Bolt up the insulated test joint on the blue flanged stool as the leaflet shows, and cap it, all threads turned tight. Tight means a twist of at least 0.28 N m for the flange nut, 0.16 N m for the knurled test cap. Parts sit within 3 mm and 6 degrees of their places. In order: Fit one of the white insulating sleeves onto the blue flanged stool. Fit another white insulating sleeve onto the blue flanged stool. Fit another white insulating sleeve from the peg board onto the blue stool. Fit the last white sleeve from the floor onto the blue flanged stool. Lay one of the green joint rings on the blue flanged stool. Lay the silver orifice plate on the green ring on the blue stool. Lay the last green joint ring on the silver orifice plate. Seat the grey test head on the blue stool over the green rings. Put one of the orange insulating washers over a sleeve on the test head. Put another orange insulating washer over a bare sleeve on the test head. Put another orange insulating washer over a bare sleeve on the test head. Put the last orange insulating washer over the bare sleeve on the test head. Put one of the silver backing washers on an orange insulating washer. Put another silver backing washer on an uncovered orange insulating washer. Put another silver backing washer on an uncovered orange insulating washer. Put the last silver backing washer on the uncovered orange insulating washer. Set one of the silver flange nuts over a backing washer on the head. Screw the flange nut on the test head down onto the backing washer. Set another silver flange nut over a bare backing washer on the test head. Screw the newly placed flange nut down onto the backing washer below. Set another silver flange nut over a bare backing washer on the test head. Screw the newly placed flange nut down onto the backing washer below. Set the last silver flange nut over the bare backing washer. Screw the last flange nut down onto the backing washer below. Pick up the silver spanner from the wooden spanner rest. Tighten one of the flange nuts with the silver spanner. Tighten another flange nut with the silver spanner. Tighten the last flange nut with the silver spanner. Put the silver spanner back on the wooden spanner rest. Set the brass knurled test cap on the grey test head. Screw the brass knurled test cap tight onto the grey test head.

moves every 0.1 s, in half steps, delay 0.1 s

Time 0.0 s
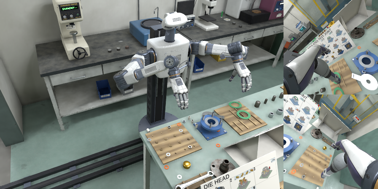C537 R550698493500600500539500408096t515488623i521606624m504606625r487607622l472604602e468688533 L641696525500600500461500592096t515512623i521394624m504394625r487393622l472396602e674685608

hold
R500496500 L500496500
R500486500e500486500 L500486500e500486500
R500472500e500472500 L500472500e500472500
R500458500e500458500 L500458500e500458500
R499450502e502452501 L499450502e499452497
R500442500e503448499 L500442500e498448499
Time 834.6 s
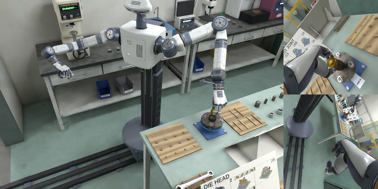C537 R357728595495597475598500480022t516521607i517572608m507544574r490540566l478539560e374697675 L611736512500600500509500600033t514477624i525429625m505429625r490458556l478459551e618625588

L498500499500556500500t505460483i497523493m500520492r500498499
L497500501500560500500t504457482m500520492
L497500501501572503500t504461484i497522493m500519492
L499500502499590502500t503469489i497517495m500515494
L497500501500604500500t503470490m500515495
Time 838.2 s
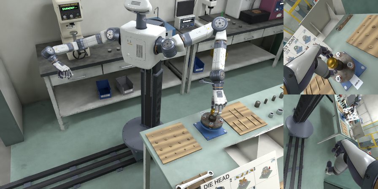C537 R357728595495597475598500481022t516521607i517572608m507544574r490540566l478539560e374697675 L610736512499600500484499599049t515485624i524421625m506421625r490460566l479461559e622636599

L499500497501412498500
L499500497501398498500
L501500498501392498500t500499500i500501500m500501500
L501500498501414498500t500495500i500505500m500505500
L501500498501454498500
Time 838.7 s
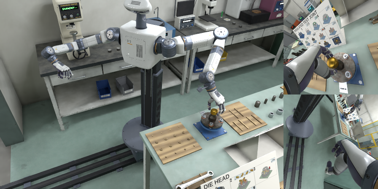C537 R357728595495597475598500480022t516521607i517572608m507544574r490540566l478539560e374697675 L611736512499600499422500563048t515485624i524422625m506422625r490460566l479461559e626649596

L500500500t500496500i500505500m500505500
Lt500496500i500505500m500505500
Lt500501500i500505500m500505500
Lt500499500i500501500m500501500
Lt501481496i498509498m500508497r500500499l500500499
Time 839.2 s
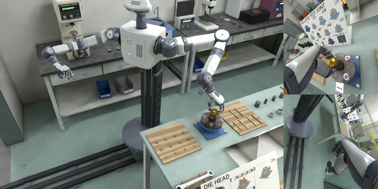C537 R357728595495597475598500481022t516521607i517572608m507544574r490540566l478539560e374697675 L611736512500600500415500553038t515481624i524428626m506428626r490460566l479461559e626652591

Lt503464488i498517495m500516493r500500497l500500497
Lt505456482i497522493m499521491l501500497
Li497522493r500500497
L500500500500526500500t505457481i497524492m499522491r500500497l501499498
L500500500500566500500l500500498
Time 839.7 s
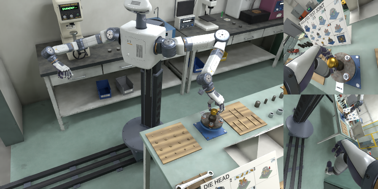C537 R356728595495597475598500481022t516521607i517572608m507544574r490540566l478539560e374697675 L610736512500600500418500557033t515477624i524429625m505430625r490460562l479461556e626651592

L500500500500598500500r500500497l500500498
L500500500500608500500l500500498
L500500500500602500500i497525492m501522491r500499497l500499498
L500500500499590502500
L500500500499580502500
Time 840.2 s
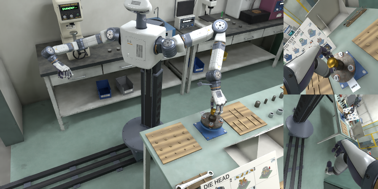C537 R357728595495597475598500480022t516521607i517572608m507544574r490540566l478539560e374697675 L611736512500600501485499599033t515477624i525429625m506429625r490459558l479460552e621633596

L498500499497582501500t504457481r500499499l500499499
L498500499498590499500
L498500499500596500500
L497500501502604501500t505457481r499499499l500499499e479494401
L497500501501608503500
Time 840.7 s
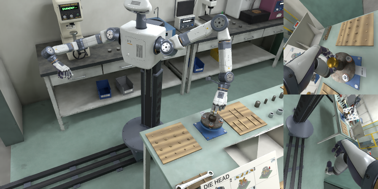C537 R356728595495597476598500481022t516521607i517572608m507544574r490540566l478539560e374697675 L611736512501600500558500581033t515477624i525429625m506429625r490458557l478459551e612619569

L497500501501610503500
L499500502501610503500
L496500503500608500500
L498500504500590500500
L498500504500552500500
